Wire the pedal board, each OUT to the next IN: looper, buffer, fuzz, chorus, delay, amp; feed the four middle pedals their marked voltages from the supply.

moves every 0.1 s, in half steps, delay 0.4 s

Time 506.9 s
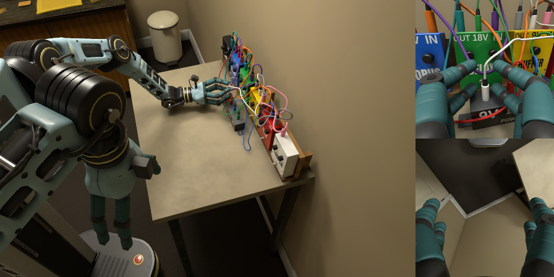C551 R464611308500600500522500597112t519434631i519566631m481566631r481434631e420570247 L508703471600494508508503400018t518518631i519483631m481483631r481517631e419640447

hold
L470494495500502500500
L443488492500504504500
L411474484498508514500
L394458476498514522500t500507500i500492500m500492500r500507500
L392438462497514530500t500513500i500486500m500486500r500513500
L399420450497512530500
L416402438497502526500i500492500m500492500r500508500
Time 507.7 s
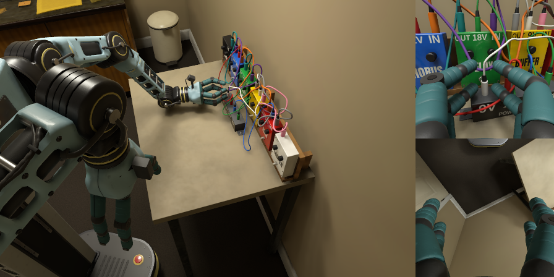C551 R464611308500600500522500597112t519434631i519566631m481566631r481434631e420570247 L502701470600496506506503400018t518518631i519483631m481483631r481517631e416635451

L435390432498492522500
L455382437496480514500
L466384442497474510500e486374484
L475398457498472504500
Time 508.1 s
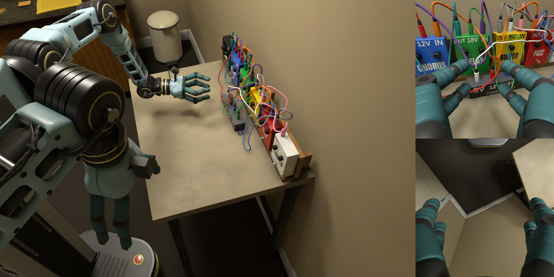C551 R464611308500600500522500597112t519434631i519566631m481566631r481434631e420570247 L486691463599512501501501400043t518530631i519470631m481470631r481529631e413610459

L479418469498476502500
L486446482498484500500
hold
hold
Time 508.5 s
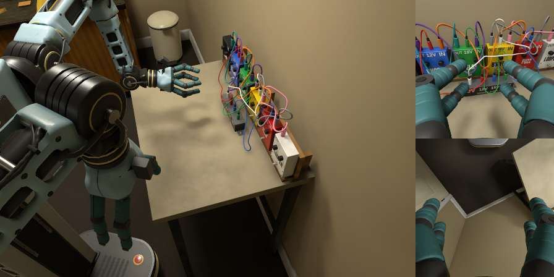C551 R464611308500600500522500597112t519434631i519566631m481566631r481434631e420570247 L480674455597519513513500401045t518531631i519470631m481470631r481530631e412589457

hold
hold
hold
hold
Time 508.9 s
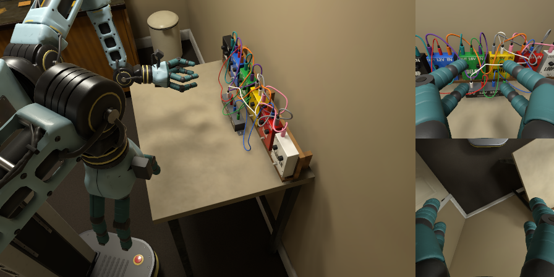C551 R464611308500600500522500597112t519434631i519566631m481566631r481434631e420570247 L479667453596520520520500402045t518531631i519470631m481470631r481530631e410583455

hold
hold
hold
hold
